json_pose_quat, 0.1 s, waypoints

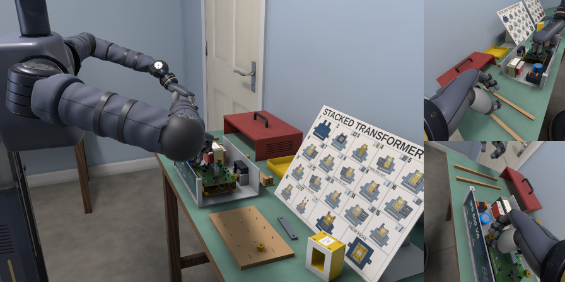R 451 7 893, -1 0 -100, 59 80 -1, 9, tips 14 32 124, 24 58 125, 7 55 125, -10 43 56, -22 42 51. L 467 297 953, -8 -39 -92, -86 50 -14, 22, tips 14 -28 124, 24 -65 125, 6 -65 125, -10 -41 66, -22 -39 60. Base. Camera 244 -1076 1397, 22 90 -37, 97 -24 -2
{"right": {"position": [0.451, 0.007, 0.893], "rotation": [0.002, -0.312, -0.950, 0.002], "gripper": 0.009, "thumb": [0.014, 0.032, 0.124], "index": [0.024, 0.058, 0.125], "middle": [0.007, 0.055, 0.125], "ring": [-0.010, 0.043, 0.056], "little": [-0.022, 0.042, 0.051]}, "left": {"position": [0.467, 0.297, 0.953], "rotation": [0.132, 0.478, -0.854, 0.154], "gripper": 0.022, "thumb": [0.014, -0.028, 0.124], "index": [0.024, -0.065, 0.125], "middle": [0.006, -0.065, 0.125], "ring": [-0.010, -0.041, 0.066], "little": [-0.022, -0.039, 0.060]}, "base": [0.000, 0.000, 0.000]}

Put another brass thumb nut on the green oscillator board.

{"right": {"position": [0.451, 0.009, 0.892], "rotation": [-0.002, -0.426, -0.905, 0.001], "gripper": 0.000, "thumb": [0.016, 0.047, 0.120], "index": [0.023, 0.054, 0.124], "middle": [0.006, 0.049, 0.122], "ring": [-0.010, 0.042, 0.056], "little": [-0.021, 0.042, 0.051]}, "left": {"position": [0.467, 0.298, 0.953], "thumb": [0.015, -0.028, 0.124], "little": [-0.022, -0.040, 0.059]}}
